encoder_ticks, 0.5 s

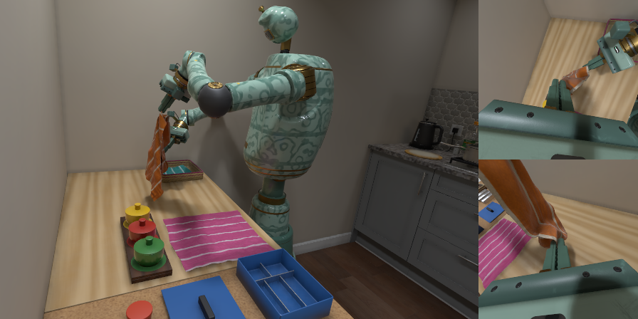R joints 53 39 -77 102 63 -32 11, 488 -28 207, 42 72 -56, 87 -50 1, 2. L joints 77 31 -66 117 90 -109 44, 487 66 389, 52 -23 -82, -81 -42 -40, 2. Torso joints 451. Base. Camera 352 1169 537, -15 -95 -28, -99 13 10
2655,2489,1169,3207,2761,1684,2177,2,2921,2401,1295,3377,3073,811,2546,2,451,0,0,2048

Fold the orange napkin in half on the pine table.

2652,2489,1170,3209,2758,1682,2180,0,2920,2390,1304,3366,3059,825,2525,5,451,0,0,2048
